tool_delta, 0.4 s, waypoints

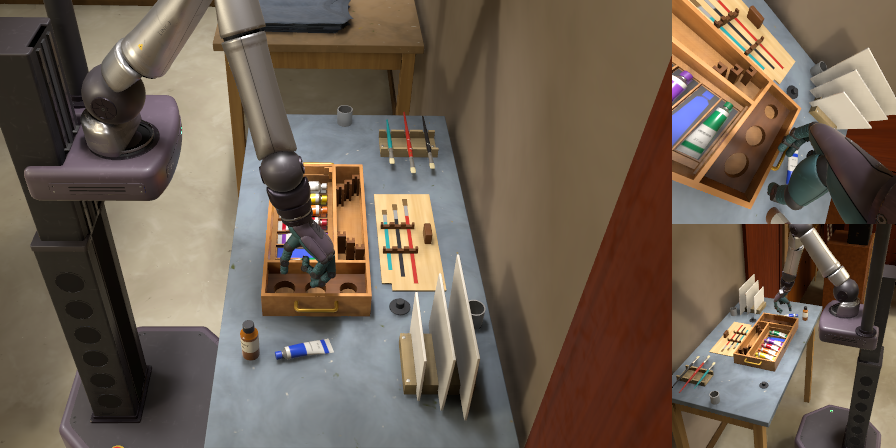R -50 997 956, -37 92 -16, 93 36 -9, 47, tips 15 16 124, 24 78 126, 6 78 125, -10 40 66, -22 39 59. Base. Camera 1108, 1 67 74, 100 -2 0

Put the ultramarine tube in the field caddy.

R452501509484527557501t500500500i500500500r500500500l500500500 B500500500
